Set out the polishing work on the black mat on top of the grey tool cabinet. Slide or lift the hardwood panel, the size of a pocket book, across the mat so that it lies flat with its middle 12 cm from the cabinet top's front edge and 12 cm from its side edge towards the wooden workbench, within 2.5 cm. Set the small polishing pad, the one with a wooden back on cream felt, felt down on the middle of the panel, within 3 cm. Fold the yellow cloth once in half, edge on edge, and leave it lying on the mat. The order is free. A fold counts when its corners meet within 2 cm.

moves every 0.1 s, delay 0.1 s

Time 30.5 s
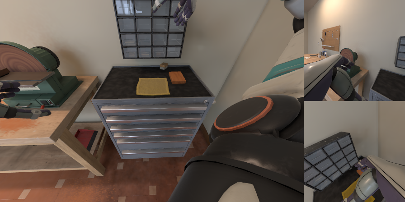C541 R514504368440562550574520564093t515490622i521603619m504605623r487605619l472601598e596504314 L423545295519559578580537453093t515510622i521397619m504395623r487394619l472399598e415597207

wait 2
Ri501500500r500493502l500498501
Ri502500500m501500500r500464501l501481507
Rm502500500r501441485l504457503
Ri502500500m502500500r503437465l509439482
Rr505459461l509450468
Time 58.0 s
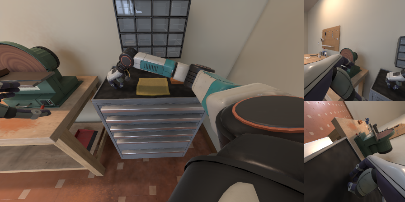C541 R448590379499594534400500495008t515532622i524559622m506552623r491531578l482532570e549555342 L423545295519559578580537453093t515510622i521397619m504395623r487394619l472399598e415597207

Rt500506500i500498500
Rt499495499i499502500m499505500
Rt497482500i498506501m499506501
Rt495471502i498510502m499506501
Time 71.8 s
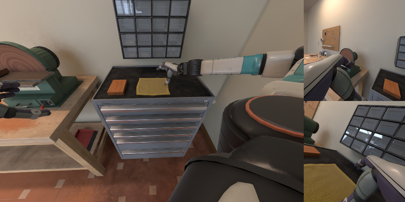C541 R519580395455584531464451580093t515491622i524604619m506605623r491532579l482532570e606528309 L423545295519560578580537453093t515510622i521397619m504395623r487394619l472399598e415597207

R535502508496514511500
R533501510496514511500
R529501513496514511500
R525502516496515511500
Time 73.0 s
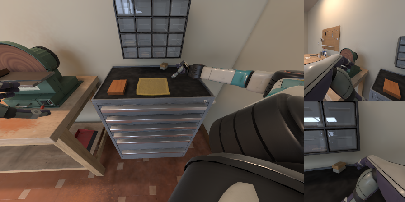C541 R543584424442563551544471585093t515491622i524604619m506605623r491532579l482532570e605546310 L423545295519559578580537453093t515510622i521397619m504395623r487394619l472399598e415597207

R499505533496514510500e475480531
R499505530497512509500e474479530
R499503522498509507500e478484522
R499502514498506505500
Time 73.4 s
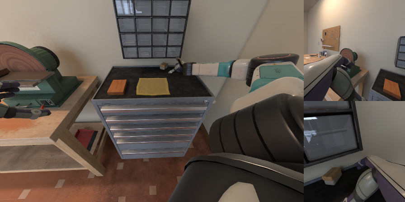C541 R542586438444558559563483576093t515491622i524604619m506605623r491532579l482532570e594539323 L423545295519559578580537453093t515510622i521397619m504395623r487394619l472399598e415597207

hold
R500500501
R500499499500501500500
hold
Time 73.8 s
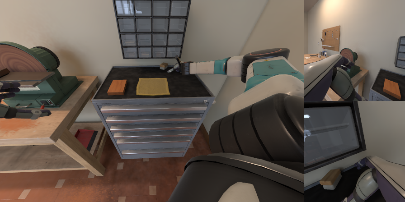C541 R542587441445557561566486574093t515491622i524604619m506605623r491532579l482532570e590537327 L423545295519559578580537453093t515510622i521397619m504395623r487394619l472399598e415597207

hold
R494500507t500502500i500497501m500497500
R487501514i500499500m500499500
R481502518t500509502i500495502m500495501r500499498l501500499e475497518 Le499500500
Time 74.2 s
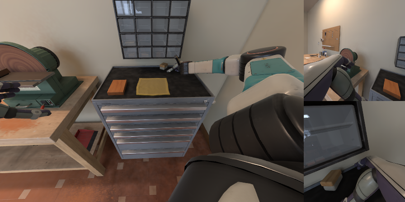C541 R541587442445557561567486573093t515491622i524604619m506605623r491532579l482532570e588536329 L423545295519559578580537453093t515510622i521397619m504395623r487394619l472399598e415597207

R480502520t500500499i501500500m500499500r500499499l500500501e473502517
R481503518t500502500i500497501m500497500e474503515
R482500517t500509501i500497501m500495500r500500498l501500500e476504513
R486500513t500500499i500499500m500500499r501500500l501500501e481504509
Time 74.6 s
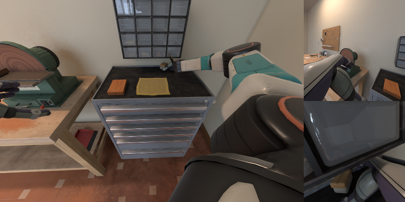C541 R531587451445557561567486573091t515495622i524600620m506601623r491531578l481532570e577535336 L423545295519560578580537453093t515510622i521397619m504395623r487394619l472399598e415597207

R489500510t500501500m500499500e485506507
R494500505t500495499i500501500m500501500e491504505
R498500501
Rr499500499
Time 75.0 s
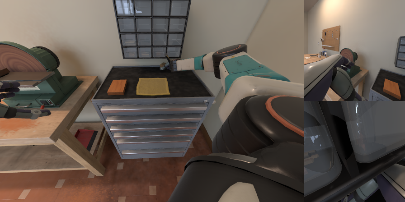C541 R527588455445557561567486573088t515496622i524600620m506600623r492531579l482532570e570537339 L423545295519560578580537453093t515510622i521397619m504395623r487394619l472399598e415597207

hold
Ri500499500
Rt500503500i500496501m500496500
hold
Rt500504499i500499500
Rt500503500i500499501m500496500
Rt500504500i500497501m500496500
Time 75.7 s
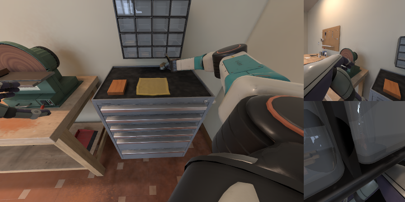C541 R527588455445557561567486573083t515498622i524596621m506596623r491531578l482532570e570537339 L423545295519559578580537453093t515510622i521397619m504395623r487394619l472399598e415597207

Rt500504500i500493502m500496500
Rt500504500i500498501m500496500
Rt500504500i500497501m500496500
Rt500503500i500495501m500496500
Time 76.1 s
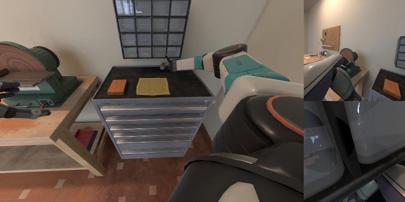C541 R527588455445557561567486573073t515503622i524592622m506591623r491531578l482532570e570537339 L423545295519559578580537453093t515510622i521397619m504395623r487394619l472399598e415597207

Rt500503500i500495501m500496500
Rt500503500i500495501m500495500
Rt500503500i500499500m500495500
Rt500498500i500503500m500495500
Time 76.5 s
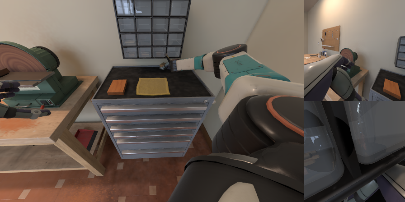C541 R527588455445557561567486573065t515506622i524587623m506586623r491531578l482532570e570537339 L423545295519559578580537453093t515510622i521397619m504395623r487394619l472399598e415597207

Rt500498500m500495500
Rm500495500
Rm500494500
Rm500494500
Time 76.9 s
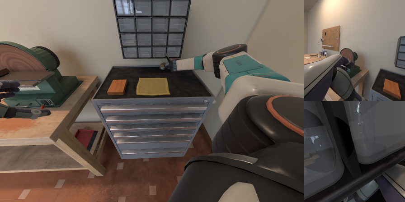C541 R527588455445557561567486573065t515504622i524590623m506580623r491531578l482532570e570537339 L423545295519559578580537453093t515510622i521397619m504395623r487394619l472399598e415597207

Rm500494500
Rt500508500i500497501m500497499
Rt501523498i499490501m500491497r500499496l501500497
Rt502535494i499484501m500485495l502499496
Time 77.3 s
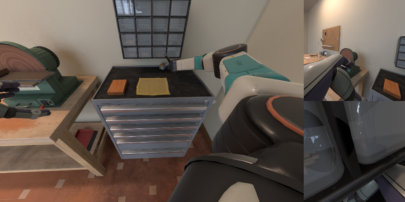C541 R527588455445557561567486573062t515505622i524589623m506577623r491531578l482532570e570537339 L423545295519559578580537453093t515510622i521397619m504395623r487394619l472399598e415597207

Rt502535493i499484501m500481494r500499496
Rt501535492i499484500m500477493r500499496l502499496
Rr500499496l501499496
Rt501534491r500499496
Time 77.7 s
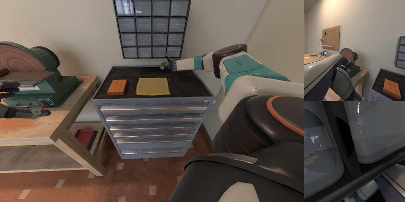C541 R527588455445557561567486573052t516511622i524581624m507575623r491530574l483531565e570537339 L423545295519559578580537453093t515510622i521397619m504395623r487394619l472399598e415597207

Rt502535490i499490499r500499496l501499496
Rr500499496
hold
R501499498m499479493r500499496l501501498
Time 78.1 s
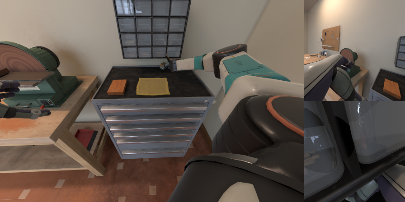C541 R527588455445557561567486573049t516513623i523578624m507575623r491529571l483530561e570537339 L423545295519559578580537453093t515510622i521397619m504395623r487394619l472399598e415597207

R503497490
R505495481t501532491r500500496
R508495470r500500496l500501499
R506495462500499500500
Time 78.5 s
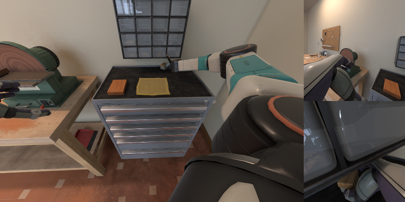C541 R529587449445557561567486573049t516513623i523579623m507575623r492528567l484530558e575537337 L423545295519560578580537453093t515510622i521397619m504395623r487394619l472399598e415597207

R498493458500497500500
R488491458500494500500
R477490460500492500500t500532491i500491500r500500497
R469489463500491500500
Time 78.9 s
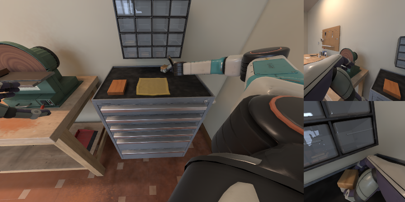C541 R526584431442557558563486577049t516513623i523579623m507575623r492528566l483531557e589536328 L423545295519559578580537453093t515510622i521397619m504395623r487394619l472399598e415597207

R465489464500490500500
R464488464500489501500
R463489465500489500500
R462491468500490500500
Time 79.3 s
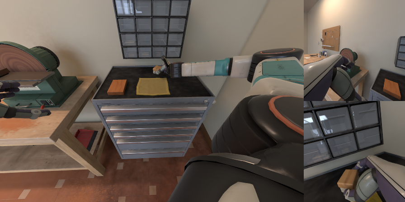C541 R513579417435557550552486584049t516513623i524579624m507575623r492528565l483531557e594536324 L423545295519560578580537453093t515510622i521397619m504395623r487394619l472399598e415597207

R460493470500490500500
R458493471500489500500
R457495473500490500500
R456497476500490501500
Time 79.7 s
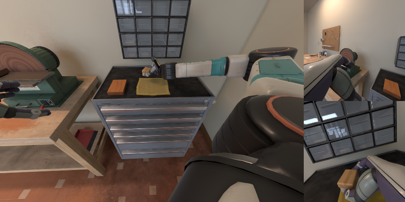C541 R495576402428557539538486591049t516513623i524580624m507575623r492528565l483531557e591535326 L423545295519560578580537453093t515510622i521397619m504395623r487394619l472399598e415597207

R454497477499490501500
R454497477500490500500e477498517
R455497476500490500500e475495517
R455498477500490500500
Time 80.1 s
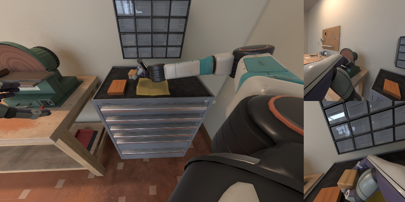C541 R472575390422557527523486596049t516513623i524580624m507575623r492528565l483531557e582535333 L423545295518559578580537453093t515510622i521397619m504395623r487394619l472399598e415597207

R457501480500491500500
R461505483500493500500
R471507488
R481508493
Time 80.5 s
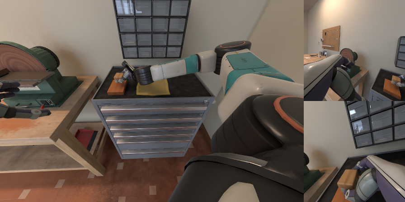C541 R454576381420557517511486598049t516513623i524580624m507575623r492528565l483531557e570534339 L423545295519560578580537453093t515510622i521397619m504395623r487394619l472399598e415597207

R491505497
R498501499
hold
hold
R500505503
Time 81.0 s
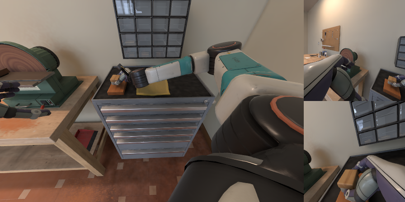C541 R450578380420557517511486598049t516513623i524580624m507575623r492528565l483531557e564535341 L423545295519559578580537453093t515510622i521397619m504395623r487394619l472399598e415597207

R500510506
R500510505
R500508502
hold
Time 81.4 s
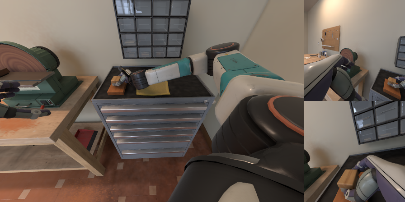C541 R450581382420557517511486598049t516513623i524580624m507575623r492528565l483531557e563536342 L423545295519560578580537453093t515510622i521397619m504395623r487394619l472399598e415597207

hold
hold
hold
Li501500500r500507502l500501501
Li502500500m501500500r500531502l501516506
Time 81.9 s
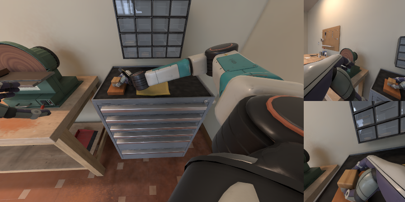C541 R450582382420557517511486598049t516513623i524579624m507575623r492528565l483531557e563537342 L423545295519559578580537453093t515510622i521397619m504395623r487394619l472399598e415597207

Lm502500500r502561485l505545503
Li502500500r503565461l508561485
Lr502544457l508550470
Lr502517470l506527472
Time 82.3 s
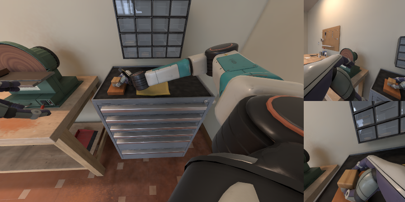C541 R450582382420557517511486598049t516513623i524579624m507575623r492528565l483531557e563537342 L423545295519559578580537453093t515510622i524397619m506395623r489461599l477450597e415597207

Lr501503489l503509483
Lr501501496l502502496
Rt500517497i500496500m499489497r500500499l501500500 L502500502500501501500t500496500i500503501m500503500l502502494
Rt501500500i500501500m499500500r500500501l501500500 L506502504500503504500t500493500i500506502m500507500r500500499
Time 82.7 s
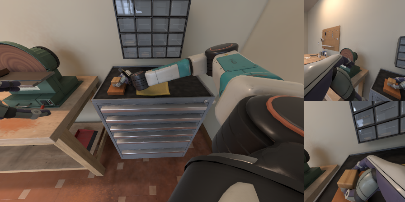C541 R450582382420557517511486598049t516513623i524579624m507575623r492528565l483531557e563537342 L423545295519559578580537453093t515510622i524397619m506395623r491469579l480466575e415597207

Rt500499500m500501500r499500500l500500501 L509503507500505506500t500490500i500509503m500510500
Rr500500499l500500501 L511504510500506507500t500489500i500508502m500511500
R500500500t499500500i500500501m501500500r500500499 L513504511501507509500t500489500i500509502m500511500
Rm501500500 L516505512501508510500t500489500i500509501m500511500
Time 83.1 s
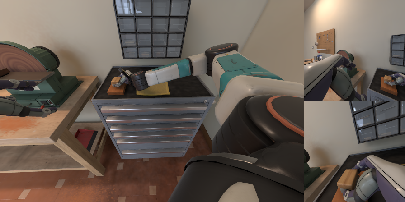C541 R450582382420557517511486598055t517509623i524581624m507578623r492528565l483531557e563537342 L427546299519561577572545447077t515499622i524406622m506406623r491469578l481468571e415597207

Rt499497499i500504500m500504500r500500501 L516506514500509510500t500490500i500510501m500512500
R500500499t498494498i499511498m500512499r500500503l500500502 L517506515500509511500t500492500i500511500m500512500
Rt498492498i499518496m499517499r499503507l500500509 L517506514501509511500t500494500i500511500m500512500
Rt499495499i499517496m499511500r499502507l500500506 L517505514501509511500t500495500i500511500m500507500
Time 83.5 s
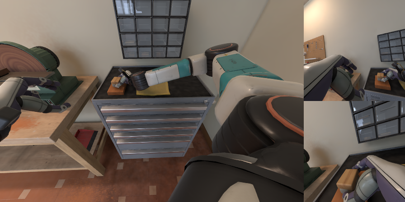C541 R450583382420557517511486598067t516505622i524589623m507585623r492528567l483531558e563537342 L434549305518564574556555438053t515487622i524418623m506421623r491469578l481468571e415597207

Rt500499500i500507498m499504500l499501509 L517505514500509511500t500495500i500505500m500505500
Ri500499500r500501503 L518506515500510511500t500494500i500505500m501504500
R504496499t500502500i500496501r500501503l500501506 L518506514501510511500t500493500i500503500
R511490498t500501500i500496501m500499500r500501503 L517506514501509511500t500497499i499505500m500504499r500500499
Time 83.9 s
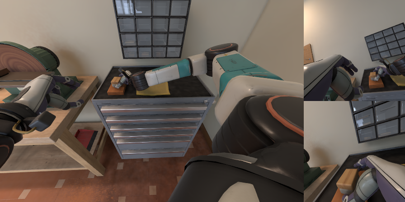C541 R450583382420557517511486598079t515502622i524599620m506593623r491531575l482531567e563537342 L442552311518567572536564432038t515481622i524427623m506428623r491469578l481468571e414595209

R519484497501498499500i500497501 L518505514500509511500t500501500i500501500m500501500r500500499
R525481497502496497500i500497501r500500501l500501502 L518505514500509511500t500499500r500500499
R526483500504493495500i500497501 L517506514501509511500t500495499i500502500m500502500
R522489504506490492500 L517506514501510511500t501483496i499508499m500507498r500501496l501500497
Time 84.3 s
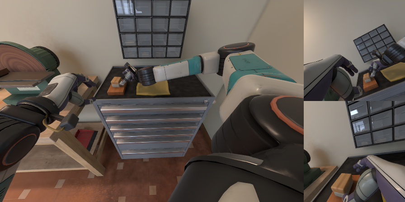C541 R459576381421559515507483598076t515503622i524596622m506592623r491531578l482532570e572535338 L449555318515570570515568429034t515479622i524429623m506430623r491469578l481468570e412592212

R517495507508488490500i500497500 L517506515500510511500t500498500i500499500m500499500r500500501l501500500
R515498509508488489500i500498500 L517506515500509511500i500497500r500500501
R514499508508488489500 L518506514500509511500
R514498508508488490500 L518505514500509511500
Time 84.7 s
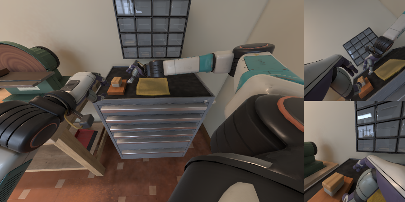C541 R467574384429569509486473595074t515503622i523592622m506592623r491531578l482532570e581534333 L457558325513572568492569428029t515474622i524430623m506430623r491469578l482468570e410587217

R514498508508487490500 L517505514501509511500e494483514
R514499508508487489500 L517506514501509511500
R513499508508488489500 L517506514500509511500
R513498508508488490500 L518506514500510511500
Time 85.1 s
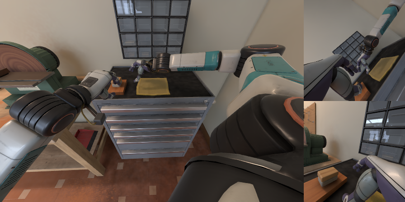C541 R473574388439579505463466587074t515503622i524592622m506592623r491531578l482532570e586534330 L464561331510574567471566431031t515475622i523429623m506429623r491469578l482468570e408581224

R514498507508488490500 L518506514500510511500
R514498507508488489500 L518506514500509511500
R513499508508487489500 L517506514501509511500
R513500508508487489500 L517506514501509511500
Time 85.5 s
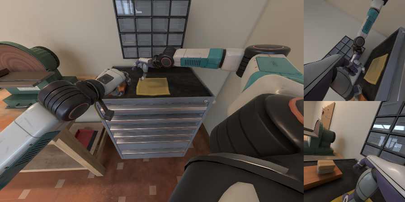C541 R479574391449586505446463576074t515503622i524592622m506592623r491531578l482532570e587534329 L471564337507575566452560436031t515475622i523429623m506429623r491469578l482468570e407572232

R513499507509487489500 L517506514500509511500
R513498506509487489500 L518505514500509511500
R514499506508488490500 L518505514500509511500
R513499507508488490500 L518506514500510511500
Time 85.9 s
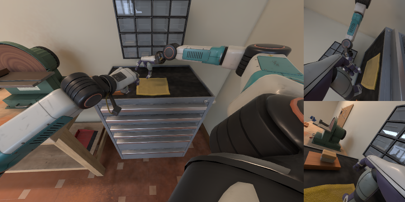C541 R486574395464593509425466556074t515503622i524592622m506592623r491531578l482532570e587534329 L480567344502576565432549445031t515475622i523429623m506429623r491469578l482468570e409563240

R513499507508487489500 L517506514501510512500
R513499506508487489500 L517506514501509511500
R513499506508488490500 L518506514500509511500e512472519
R513499507508488490500 L518506514500509511500e514467520
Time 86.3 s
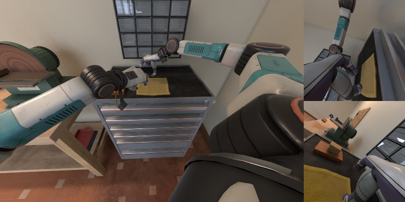C541 R492574398477596514411473536074t515503622i524592622m506592623r491531578l482532570e586533330 L487570351499576565417536457031t515475622i523429623m506429623r491469578l482468570e413553249

R514499507508488489500 L517505514500509511500
R514500507508488489500 L516505513500509511500
R513500506508488490500 L515505511501508510500
R512500505507489490500 L514505510501507508500
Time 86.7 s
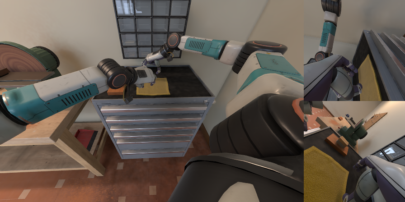C541 R499574402489597523403485516074t515503622i524592622m506592623r491531578l482532570e585532331 L494572357495575566407521469031t515475622i523429623m506429623r491469578l482468570e420540257

R510499505506491491500 L512504509500506507500
R507499504505493494500 L510503508500505506500
R505499502503495497500 L507502505500504504500
hold
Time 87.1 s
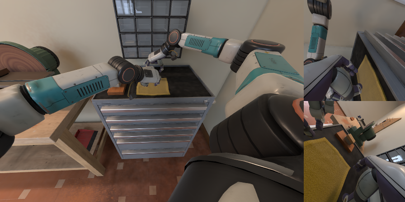C541 R503574404496595531400495502074t515503622i524592622m506592623r491531578l482532570e583532332 L499574361493574567403511477031t515475622i523429623m506429623r491469578l482468570e428538262

R500500499500500499500
hold
hold
R500506503t500503500i500490501m500496500 L504506503
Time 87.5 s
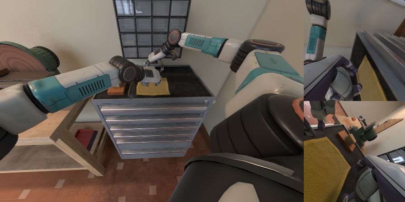C541 R503574404496595531400496501074t515503622i524592622m506592623r491531578l482532570e583532332 L500575362493574567403511478031t515475622i523429623m506429623r491469578l482468570e429538263

R500514505t500506500i500486501m500493500 L508514506
R500522507t500509500i500484501m500490500 L511521509500499501500
R500525507t500510500i500487500m500489500 L511524511
R499522504t500509500i500495500m500489500 L507522508e513519503
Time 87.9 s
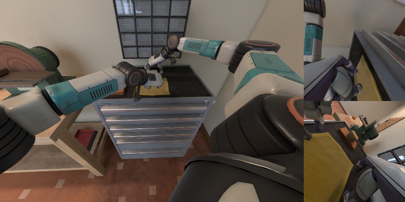C541 R503581406497595531400496502056t515509622i524578623m506584623r491531578l482532570e582532333 L503582365492574567403510477031t515475622i523429623m506429623r491469578l482468570e433541265

R499516501t500507500i500495500m500489500 L502517504e507521499
R500508500t500506500m500495500 L499509501
Rt500507500m500495500
Rt500499500i500498500m500498500
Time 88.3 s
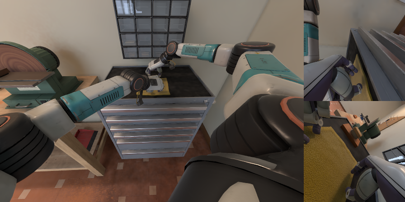C541 R503587407496595531400496502039t515518622i524571623m506573623r491531578l482532570e580533334 L504588367492574567403510477031t515475622i523429623m506429623r491469578l482468570e437548266

Rt501510498i499493499m500492498r500499497l501500498
Rt499500500i500501500m500499500r500500499l501500500
Rt500504500i500502500r500500501
Rt500506499i500499500m500498500r500500499l500500501
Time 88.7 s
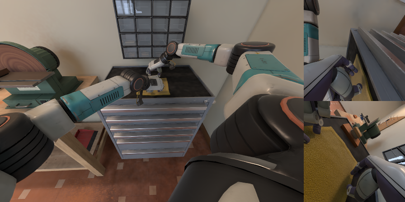C541 R503587407496595531400496502029t515524621i523568623m506569622r491531577l482532569e580533334 L504588367492574567403510477031t515475622i523429623m506429623r491469578l482468570e437548266

Rt500501500i500501500m500502500r500500501l500500501
hold
Rt499497501
hold
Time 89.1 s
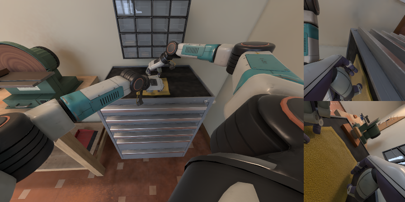C541 R503587407496595531400496502029t515526621i523570623m506570622r491531578l482532570e580533334 L504588367492574567403510477031t515475622i523429623m506429623r491469578l482468570e437548266

Rr500500499
R500501499
R500503499 L501501499
R500505500 L501502499
R500504500 L500503500
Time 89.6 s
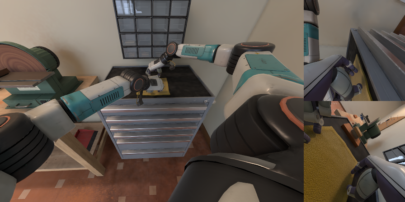C541 R503588407496595531400496502032t515524622i523571623m506571622r491531578l482532570e580533334 L504588367492574567403510477031t515475622i523429623m506429623r491469578l482468570e437548266

R500503499 L500503500
R500503499 L500502499
L500502499
R500503500t501500500i501501500 L500502500
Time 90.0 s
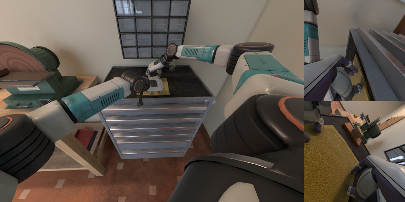C541 R503590407496595531400496502032t514524622i523571623m506571622r491531578l482532570e580533334 L504590367492574567403510477031t515475622i523429623m506429623r491469578l482468570e437549266

R500504500 L500502500
R500500500 L500500500
Lt500501500
hold
